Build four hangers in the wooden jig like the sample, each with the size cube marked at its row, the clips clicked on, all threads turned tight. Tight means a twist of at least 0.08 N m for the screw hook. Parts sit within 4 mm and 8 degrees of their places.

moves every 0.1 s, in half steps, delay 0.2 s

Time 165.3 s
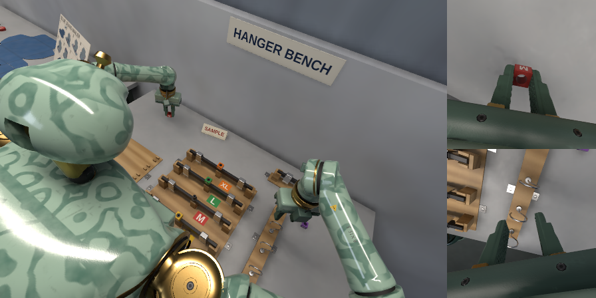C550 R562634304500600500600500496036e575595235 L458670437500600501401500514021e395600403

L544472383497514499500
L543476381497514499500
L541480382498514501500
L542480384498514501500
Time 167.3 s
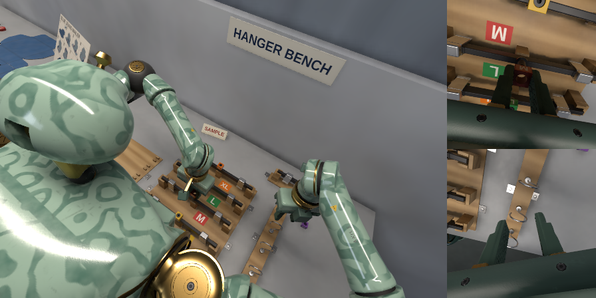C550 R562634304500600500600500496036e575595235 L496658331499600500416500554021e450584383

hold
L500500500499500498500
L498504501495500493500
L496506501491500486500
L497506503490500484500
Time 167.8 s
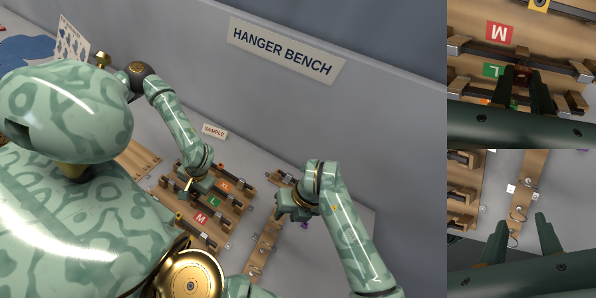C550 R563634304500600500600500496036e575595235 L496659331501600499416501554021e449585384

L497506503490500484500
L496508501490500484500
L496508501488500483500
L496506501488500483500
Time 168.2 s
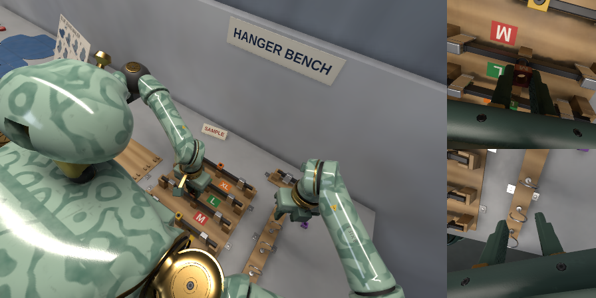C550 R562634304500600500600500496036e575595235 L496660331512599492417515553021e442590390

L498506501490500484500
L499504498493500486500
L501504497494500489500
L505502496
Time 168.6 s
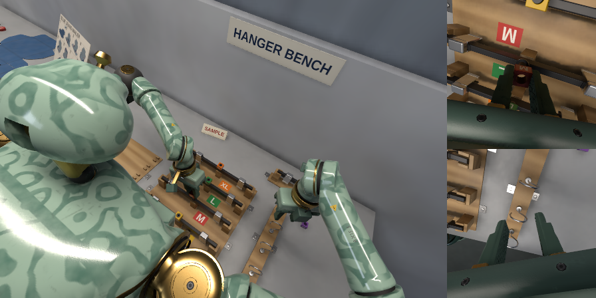C550 R562634304500600500600500496036e575595235 L495662331524596484419529551021e435596395

L505502496
L505500496501500502500
L503500497505500509500
L503502497513500519500
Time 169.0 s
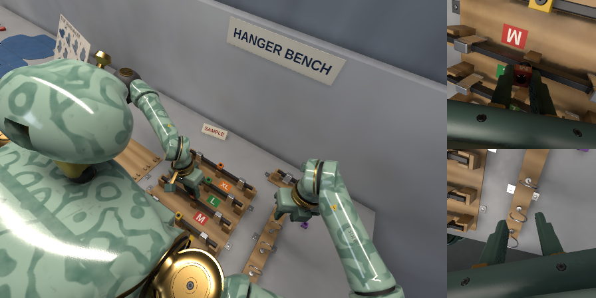C550 R563634304500600500600500496036e575595235 L496662331527595482420532551021e435598395

L503504497517500526500
L501506497518500528500
L499508498515500524500
L498510501510500518500
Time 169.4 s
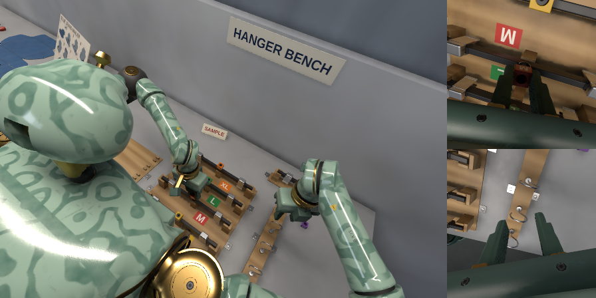C550 R562634304500600500600500496036e575595235 L496663331511599492417514553021e446590387

L498510501508500510500
L498512501
L497510499
hold
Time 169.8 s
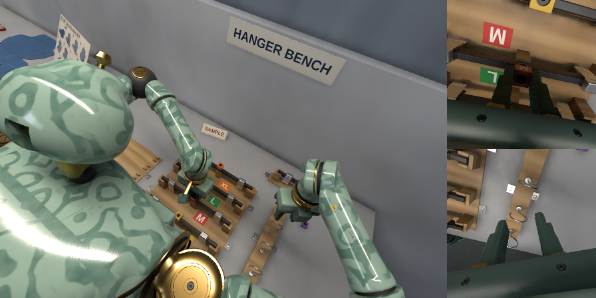C550 R562634304500600500600500496036e575595235 L496665331500600499416500554021e451588383

hold
L500500500
hold
hold
hold
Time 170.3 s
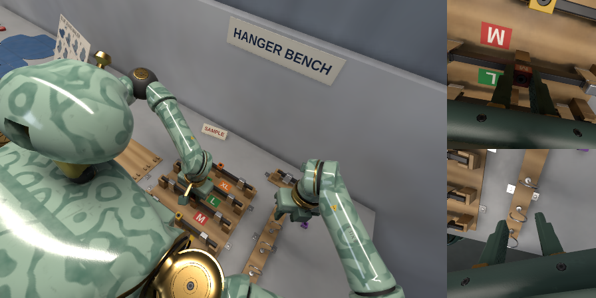C550 R562634304500600500600500496036e575595235 L496666331500600500416500554021e451588383

L499500498500500500519
hold
hold
L498498501
R502500506500498500500 L498494501
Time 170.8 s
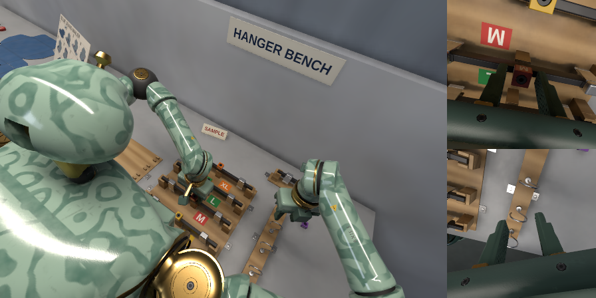C550 R562634304500600500600500496036e575595235 L496666331500600499416500554040e451589383

R517508524500486500500 L500474500
R533516546500470500496 L496454501
R547524566500456500500 L482440515500494500500
R556530580499448498500 L465434533500488500500
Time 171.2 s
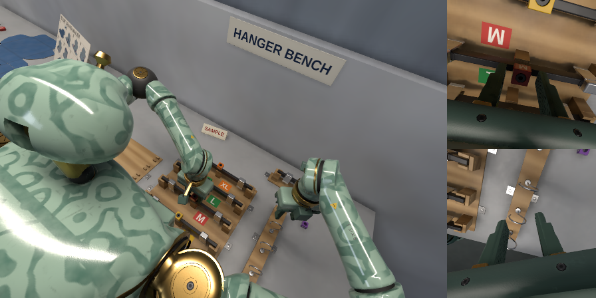C550 R565635307500600500600500503033e576595239 L496663331500600499416500554040e450585383

R560530587499444498500 L445438553498484501500
R561530589500444500500 L430446567498480501500e406464546
R561530589502444499500 L424454573501478502500
R560530587501444497500 L420462575501476502500
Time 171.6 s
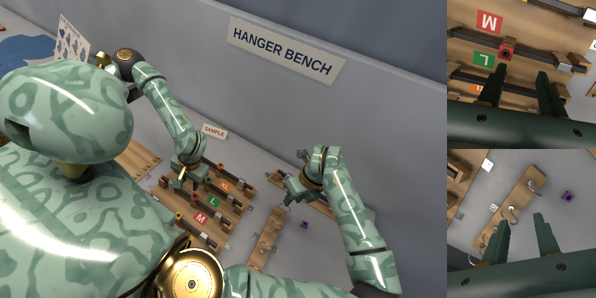C550 R577642325499600499591501541032e579595256 L487649340500600499411501546040e434574390

R558528581501446497500 L418466575501476502500
R551524573501452497500 L417470578501476502500
R541520558503462497500 L418472580501476502500
R530514543502472499500 L419474577499476503500e377508507
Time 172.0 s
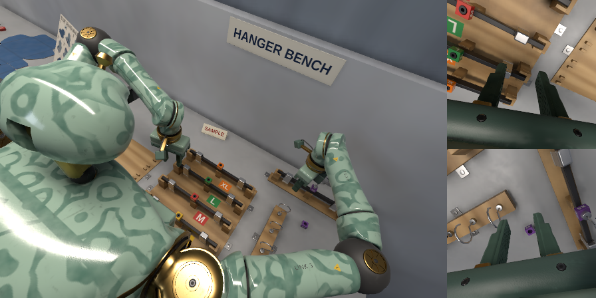C550 R590648343499600498568502573032e577595275 L471641356501600499405501530040e409569397

R516506522502486499500 L422478574501476502500
L428482568501478502500
L443486554501482502500
L459492540501488502500
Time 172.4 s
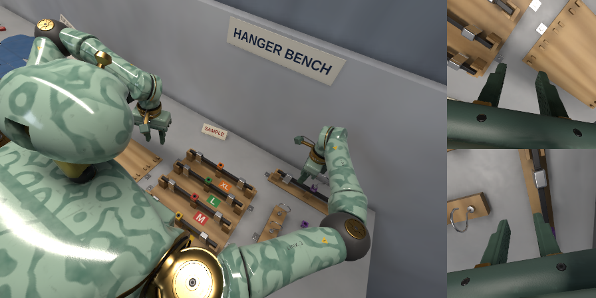C550 R595651350499600499555501584032e576596281 L454636372501600499401501512040e384571397

L478496521501494502500
hold
hold
hold
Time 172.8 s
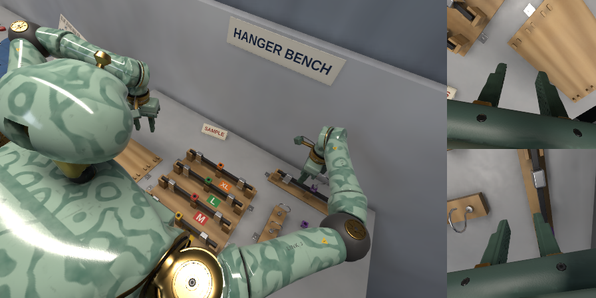C550 R595651350500600500555501583032e576596281 L447634379500600499400500505040e376573395

B495500500
B483500501
L497498497 B467499501
B455498502
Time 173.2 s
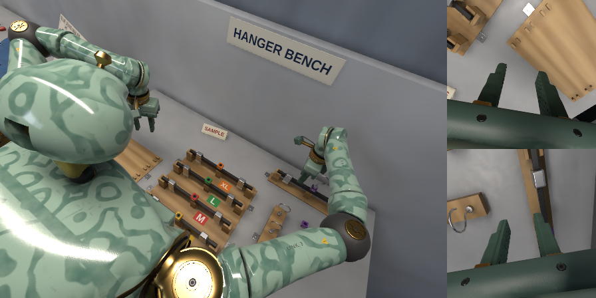C550 R595652349500600499555501583032e574596279 L446635378500600499400500505040e375573393

B449498502
B451499502
B459499502
B473499501
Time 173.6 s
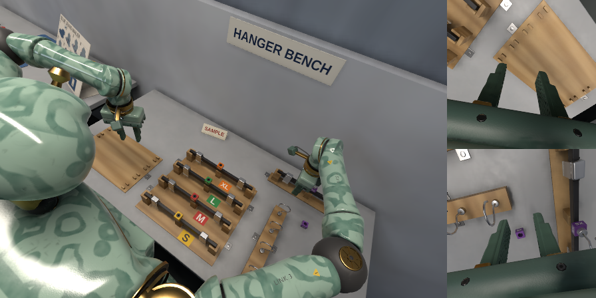C550 R584651333500600500555500584032e563596262 L435634361500600499400500504040e363573375

B489500500
hold
hold
hold
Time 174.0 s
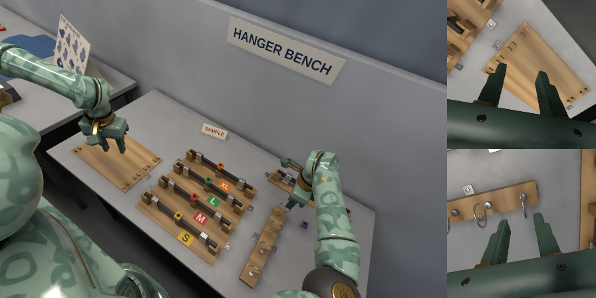C550 R579651325500600500554500584032e560596256 L430634352500600499400500504040e359573368

hold
hold
hold
R501526502
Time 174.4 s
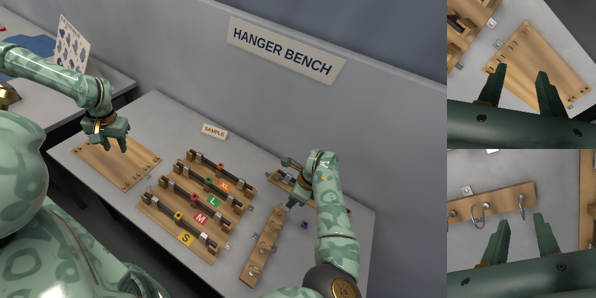C550 R579651325500600500554500584032e560596256 L430634353500600499400500504040e359573369

R502550499
R502568499
R500572500
R500566500
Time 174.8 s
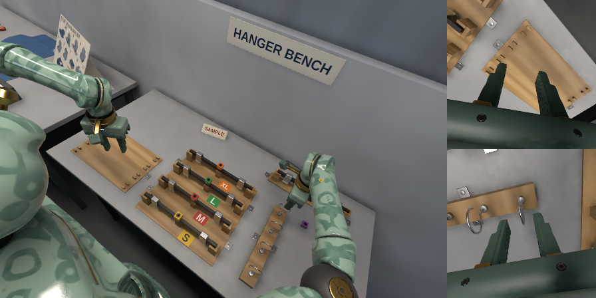C550 R579658326500600500555501584032e560600257 L430634353500600499400500504040e360573369

R500554500
R498542501
R498530501
R499516498
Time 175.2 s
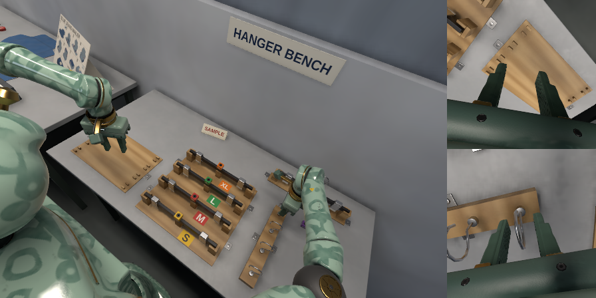C550 R579672326500600499554501584032e559607258 L430634353500600499400500504040e359573369

hold
hold
hold
R500500500501500502468
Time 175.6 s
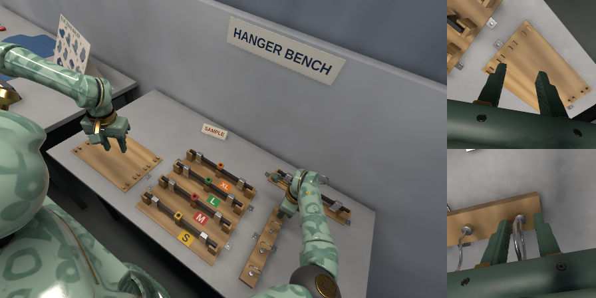C550 R579675326500600500555500584032e559608258 L430634353500600499400500504040e359573369

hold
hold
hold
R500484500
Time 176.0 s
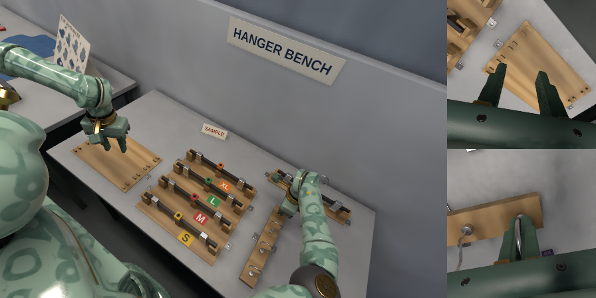C550 R579675326499600500555501584003e559608258 L430634353500600499400500504040e360573369

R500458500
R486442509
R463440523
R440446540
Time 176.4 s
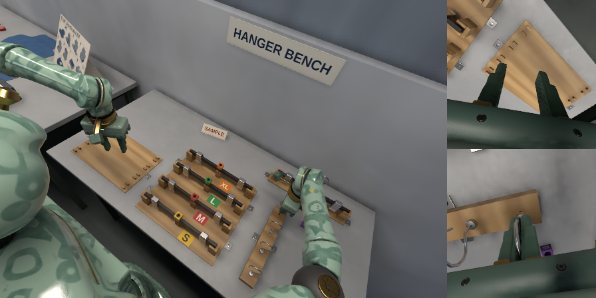C550 R579668326499600500555501584003e559604258 L430634353500600499400500504040e360573369

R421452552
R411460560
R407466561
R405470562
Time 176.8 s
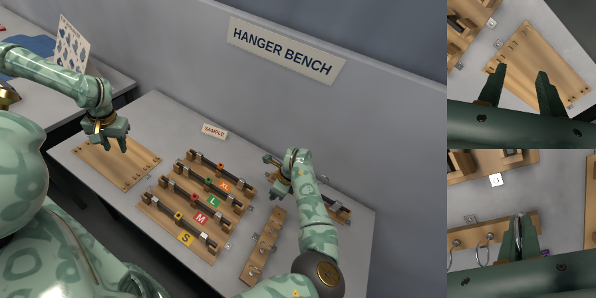C550 R563658337499600500554501584003e556599266 L430635353500600499400500504040e360573369

R405474562
R406476564
R406480564
R407484561
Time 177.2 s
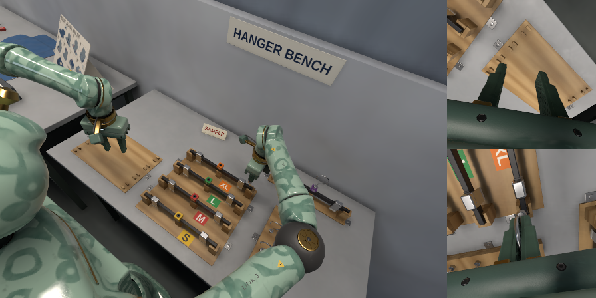C550 R542652351499600499555501584003e548596280 L430634353500600499400500504040e360573369

R412490558e443504562
R426498549
R443510536
R465512522
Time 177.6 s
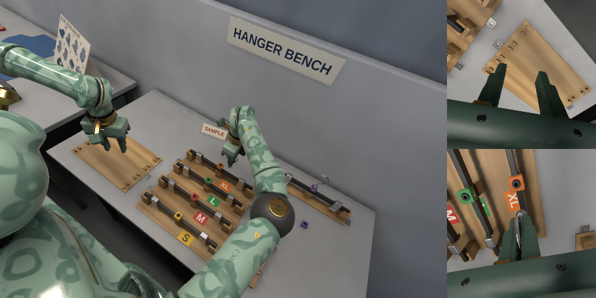C550 R524650364499600499554501584003e536596293 L430635353500600499400500504040e360573369

R486510509
hold
hold
hold
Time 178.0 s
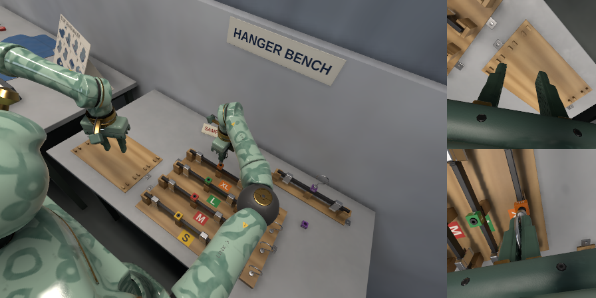C550 R519653367499600500554501584003e532598296 L430634353500600499400500504040e360573369

hold
R502498499
R503494503
R502490506
R501492504501498497500
hold
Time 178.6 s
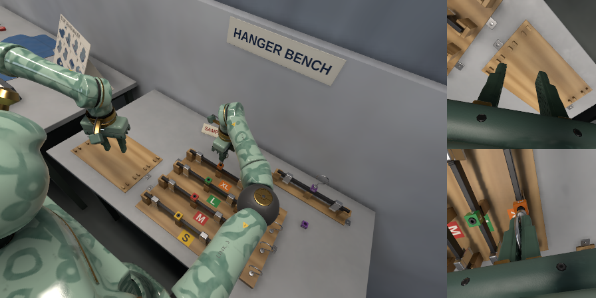C550 R520652367499600500554501584003e532597297 L430634353500600499400500504040e359573369

R502502499500500500500
R500508500
R499512498
R499510498
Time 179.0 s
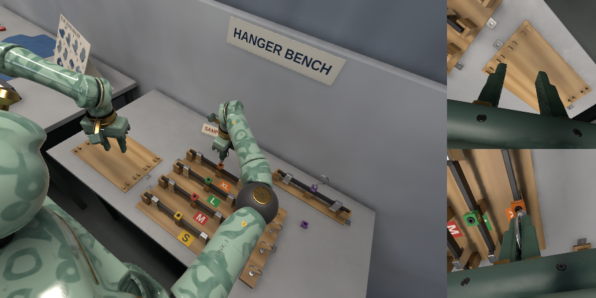C550 R520652368499600500554501584003e532597297 L430634353500600499400500504040e360573369

R499510498
R500510500
R500498500
hold
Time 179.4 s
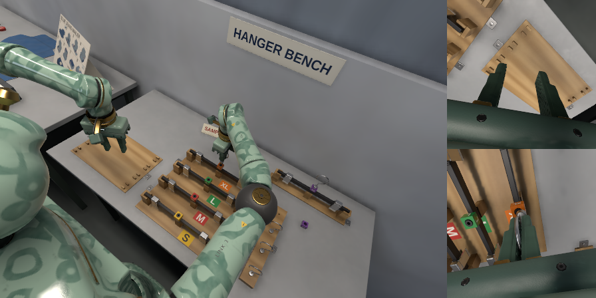C550 R520654368499600500554500584003e532598297 L430634353500600499400500504040e360573369

hold
hold
hold
R499500498
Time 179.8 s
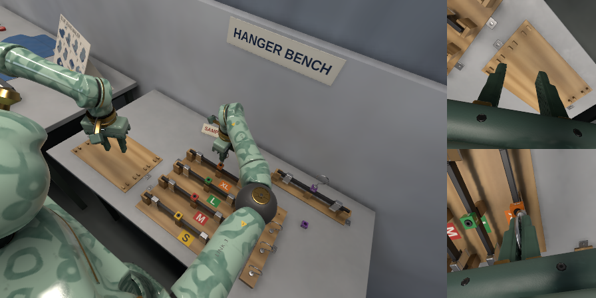C550 R520654368499600500554501584003e532598297 L430635353500600499400500504040e360573369

hold
R497496497
R496494493
R496494493
hold
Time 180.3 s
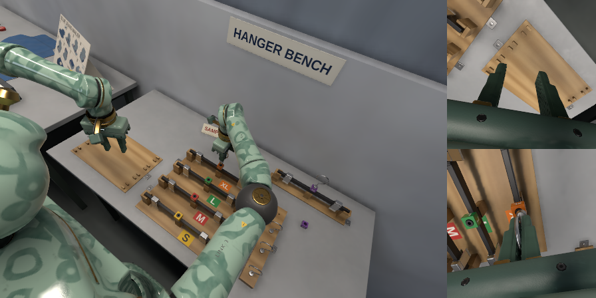C550 R520653367499600500554500584003e532598296 L430635353500600499400500504040e360573369

R499500498
R499504498
R499508498
R500508500
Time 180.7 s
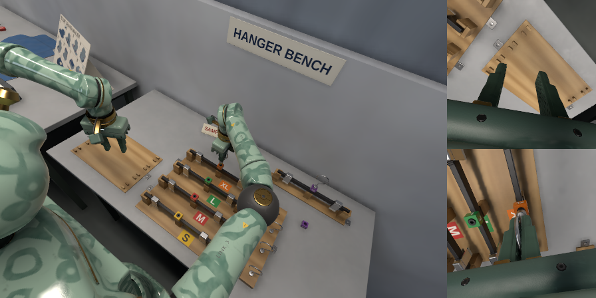C550 R519653367499600500554501584003e533598296 L430635353500600499400500504040e360573369

R500506500
hold
hold
R500500500499546498500
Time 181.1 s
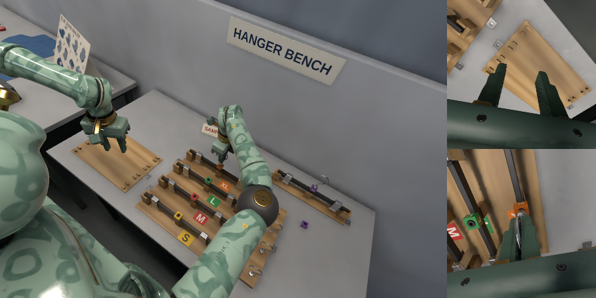C550 R519655367499600500554501584003e533599296 L430634353500600499400500504040e360573369

R500500500499592498500
R500502500499608498500
R500502500499608498500
R500502500499608498500
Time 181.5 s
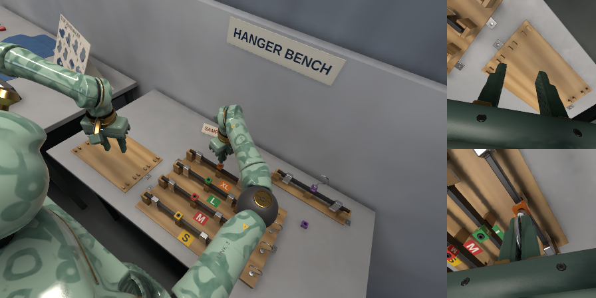C550 R519655367499600500589501545003e532600296 L430634353500600499400500504040e360573369

R500502500499610498500e496520501
R500502500501610497500
R500502500501610497500
R502502499500608500500
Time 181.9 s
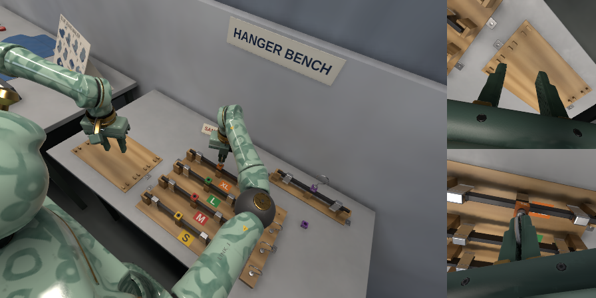C550 R519655367499600500594501465003e532604296 L430634353500600499400500504040e360573369

R502502499500608500500
R502502499500610500500e498506501
R500502500500610500500
R500502500502610499500e502502499
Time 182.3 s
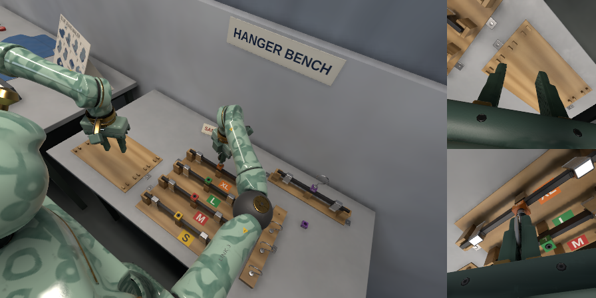C550 R519655367499600499539500408003e532606296 L430634353500600499400500504040e359573369

R500502500502610499500
R500502500500610500500e500498500
R500502500500602500540
R500502500500564500540
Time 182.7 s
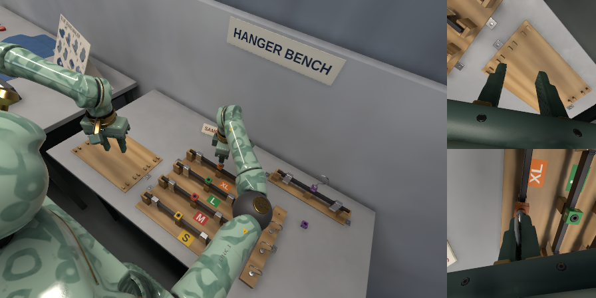C550 R520655367500600499458499409003e531606296 L430634353500600499400500504040e360573369

R500502500501522502540
R500498500503502501520
R499498498
R499500498500500500500
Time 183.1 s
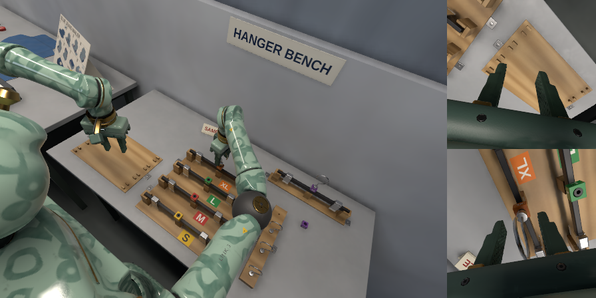C550 R520655367499600500435499424056e532607296 L430635353500600499400500504040e360573369

R500500500500492500500
R500500500499450498500
R499500498499406498500
R499500498500384500500
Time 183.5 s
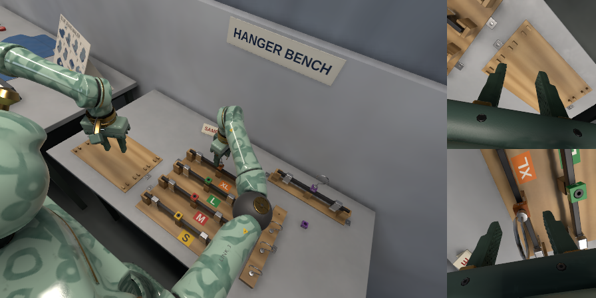C550 R520656367500600500447499415056e532606296 L430635353500600499400500504040e360573369

R500500500500380500500
R500502500500380500500
R500502500500382500500
R501502497500382500500
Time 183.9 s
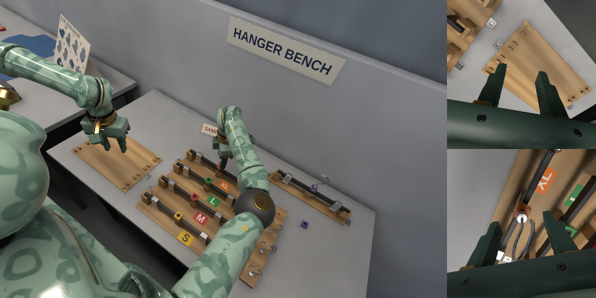C550 R519656367500600500532500405056e532602296 L430634353500600499400500504040e360573369

R501502497500380500500
R499502498500380500500
R500500500500382500500
R500498500500382500500
